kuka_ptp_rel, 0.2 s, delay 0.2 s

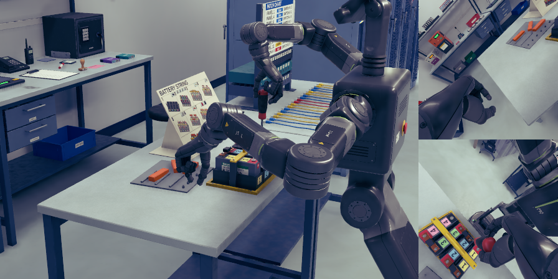R joints 116 36 -97 100 127 -106 -128, 376 -159 308, 30 8 -95, -92 -25 -31, 38, tips 15 20 125, 24 73 125, 7 73 125, -10 40 66, -21 39 59. L joints 134 96 -127 128 76 -65 26, 366 372 201, 0 0 -100, -99 17 0, 6, tips 16 -32 124, 16 -62 126, 6 -43 74, -10 -40 66, -22 -39 59. Torso joints 374. Base. Camera -306 1658 792, 42 -85 -31, -90 -44 0

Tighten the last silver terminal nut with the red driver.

R: PTP_REL {A1 -0.01, A2 -0.03, A3 -0.04, A4 -0.11, A5 0.13, A6 0.11, A7 0.58}
R: GRIP(35.6)
R: SET_thumb({thumb_x -0.1, thumb_y 3.8, thumb_z 0.8})
R: SET_index({index_x 0.0, index_y -3.0, index_z 0.0})
R: SET_middle({middle_x 0.0, middle_y -3.0, middle_z 0.0})
L: GRIP(6.2)
